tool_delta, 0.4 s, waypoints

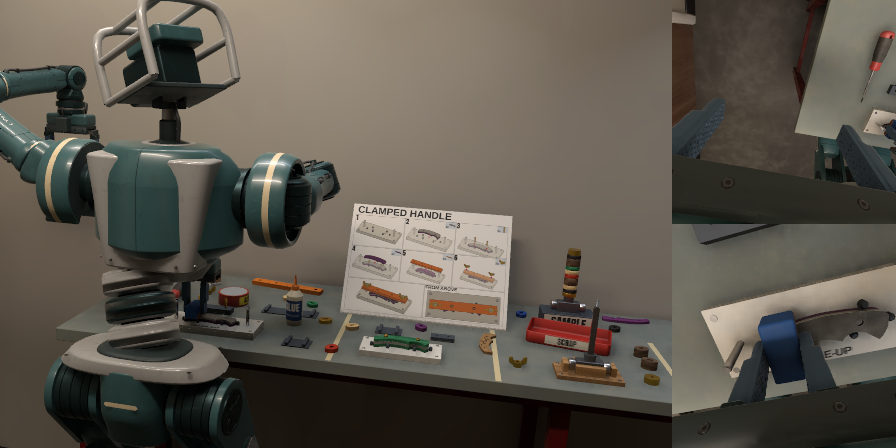R -306 538 1503, 0 100 1, 98 0 -18, 30. L -660 232 1696, 0 100 0, 98 0 -21, 110. Base. Camera 1388, 1 21 98, 100 -5 0

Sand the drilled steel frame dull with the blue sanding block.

R501538503499500500491 L500500500 B500500500
